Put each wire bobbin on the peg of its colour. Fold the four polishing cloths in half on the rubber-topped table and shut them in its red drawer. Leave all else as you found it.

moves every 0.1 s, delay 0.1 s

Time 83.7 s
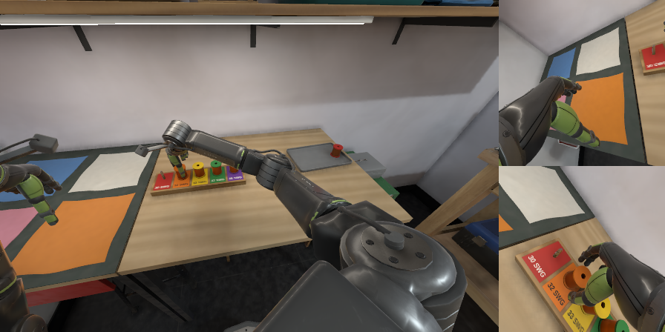C540 R430611378500600500442500582062t515508624i524586626m506585626r490541562l479539558e517580339 L385580315500600500563500422096t515512623i521394624m504394625r487393622l472396602e409592251 E461540

Rr500500502
Rr500500502
Rr500500502
R500498498
R500496498
R500492499
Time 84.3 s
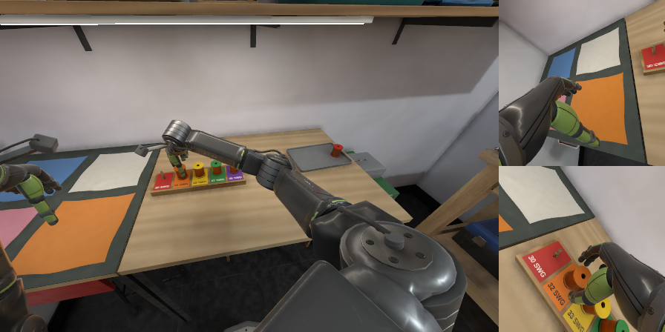C540 R430611378500600500442500582062t515509624i524586626m506585626r490540566l478539560e517580339 L385580315500600500563500422096t515512623i521394624m504394625r487393622l472396602e409592251 E461540

R500486499
R501482499
R503481499
R508482501
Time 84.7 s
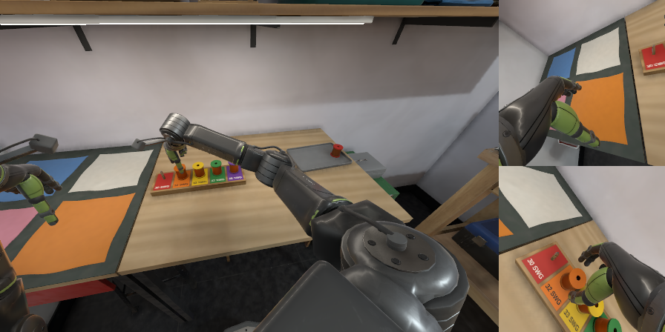C540 R430605378500600500442500582062t515509624i524586626m506585626r490541566l478539560e517577339 L385580315500600500563500422096t515512623i521394624m504394625r487393622l472396602e409592251 E461540

R514485502
R519488503
R523490505500501500500
R528493506500502500500
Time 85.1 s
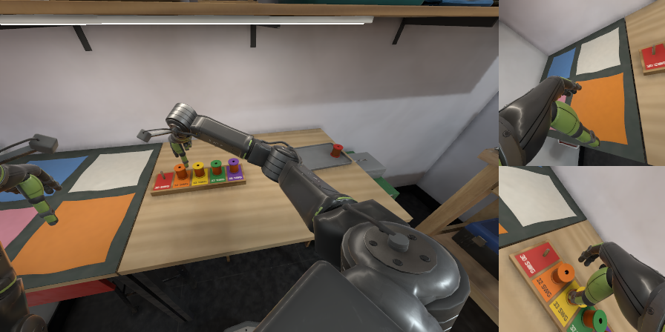C540 R436599379500600500442500582062t515509624i524586626m506585626r490541566l478539560e521575341 L385580315500600500563500422096t515512623i521394624m504394625r487393622l472396602e409592251 E461540

R534496507500504500500e525504503
R538498508500506500500e528505502
R539498509500507500500e530503501
R540499510500507500500e530502500
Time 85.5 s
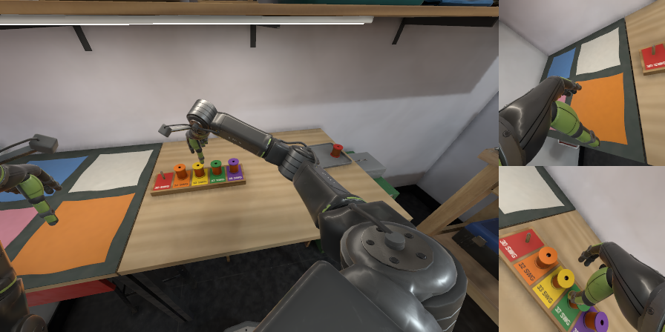C540 R452598383500600500449500586062t515509624i524586626m506585626r490541566l478539560e533576343 L385580315500600500563500422096t515512623i521394624m504394625r487393622l472396602e409592251 E461540

R541499510500507500500
R541500509500507499500
R541499509500507499500
R540499509500507500500
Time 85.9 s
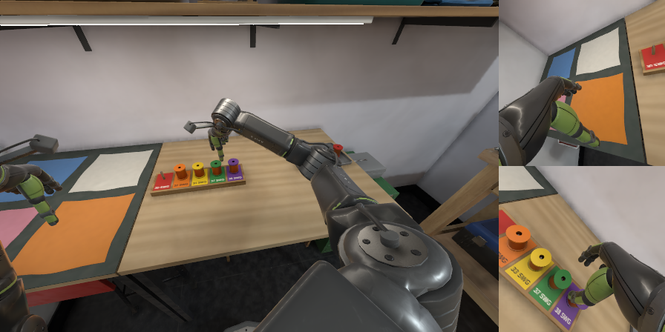C540 R470598388500600501458500591062t515509624i524586626m506585626r490541566l479539560e547576342 L385580315500600500563500422096t515512623i521394624m504394625r487393622l472396602e408592251 E461540

R540499509500507500500
R540498509500507500500
R541499509500507500500
R541499509500508500500
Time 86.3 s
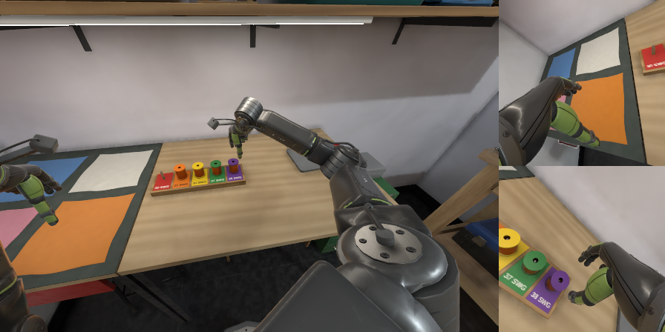C540 R486598392500600501467499594062t515509624i524586626m506585626r490541566l478539560e561574340 L385580315500600500563500422096t515512623i521394624m504394625r487393622l472396602e408592251 E461540

R541499509500508500500
R540499509500507500500
R540498509500507500500
R541499509500507499500
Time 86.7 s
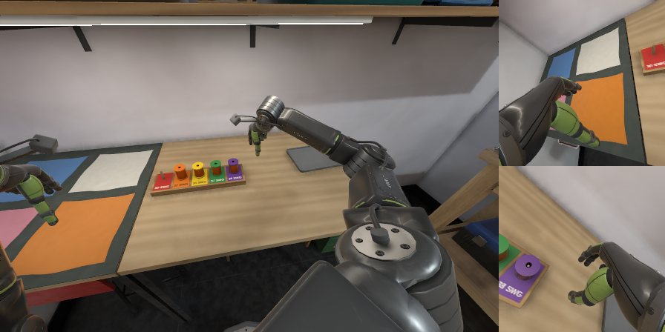C540 R506599397500600501480499598062t515509624i524586626m506585626r490541566l478539560e574570335 L385580315500600500563500422096t515512623i521394624m504394625r487393622l472396602e408592251 E461540

R541499510500507499500
R540499509500507500500
R541498509500507500500
R541498509500507500500
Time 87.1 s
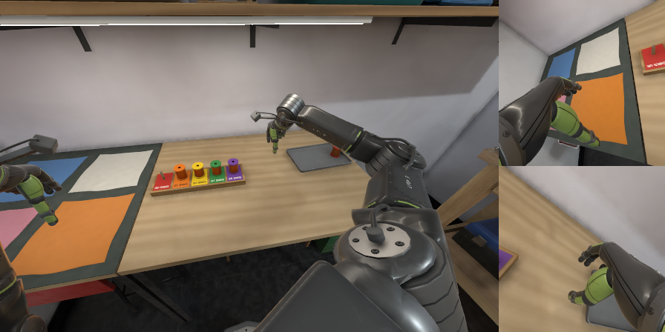C540 R522599401500600500489500599062t515509624i524586626m506585626r490541566l478539560e585565330 L385580315500600500563500422096t515512623i521394624m504394625r487393622l472396602e408592251 E461540

R540499509500507500500
R541499509500508500500
R541499509500508500500
R540499509501507500500
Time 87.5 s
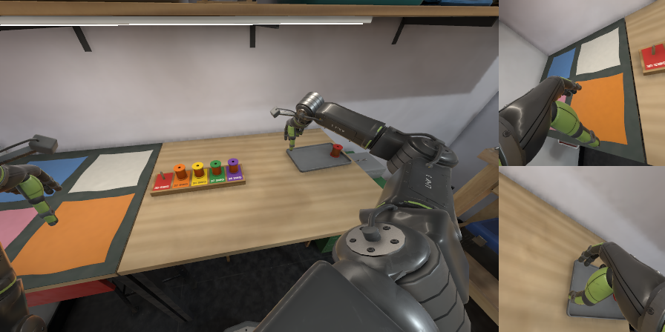C540 R543599407500600500502500600062t515509624i524586626m506585626r490541566l479539560e592559324 L384580315500600500563500422096t515512623i521394624m504394625r487393622l472396602e408592251 E461540

R541498509501507500500
R541498509500507500500
R540499509500507500500
R540499509500507499500
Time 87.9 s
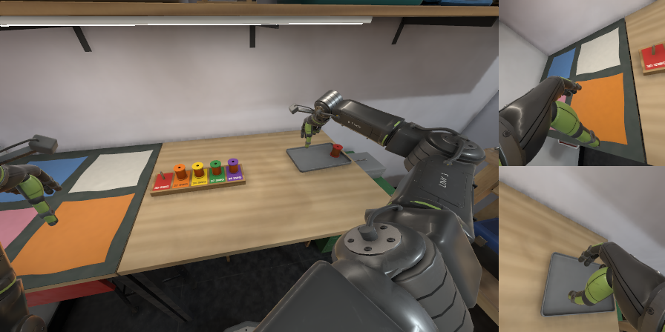C540 R561599412500600500513500599062t515509624i524586626m506585626r490541566l479539560e596554320 L384580315500600500563500422096t515512623i521394624m504394625r487393622l472396602e408592251 E461540

R541499509500508499500
R541498509501507500500
R540498509501507500500
R539499509501507500500
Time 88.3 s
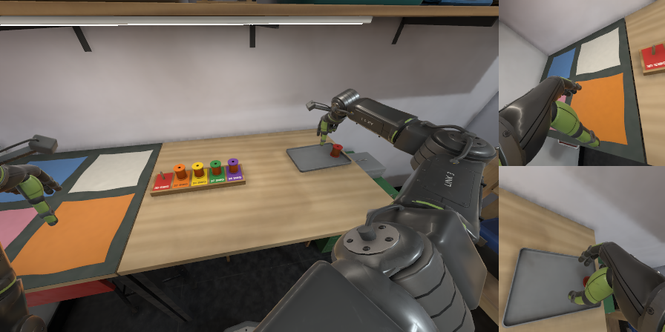C540 R579599416500600500524500597062t515509624i524586626m506585626r490541566l479539560e598552319 L384580315500600500563500422096t515512623i521394624m504394625r487393622l472396602e408592251 E461540

R537501508500507500500
R533505507500505499500
R528509505500503499500
R522512503
